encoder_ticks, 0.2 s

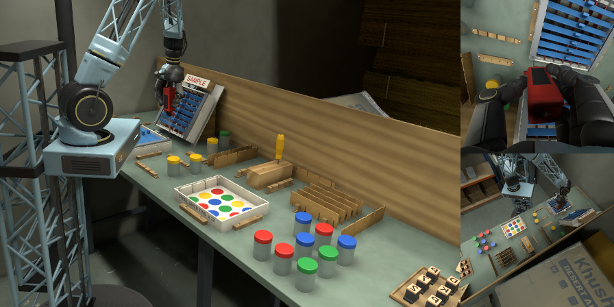R joints -34 27 44 114 -19 44 -53, 236 565 237, -8 8 -99, -77 63 11, 36, tips 0 -29 175, 30 24 178, 0 31 178, -30 -2 173. Torso joints 564. Base. Camera 480 -1136 672, 2 93 -37, 100 0 6
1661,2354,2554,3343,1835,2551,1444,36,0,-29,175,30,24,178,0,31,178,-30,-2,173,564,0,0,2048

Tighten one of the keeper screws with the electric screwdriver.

1665,2350,2556,3352,1836,2540,1444,22,0,-7,167,30,9,173,0,14,173,-30,-2,173,564,0,0,2048
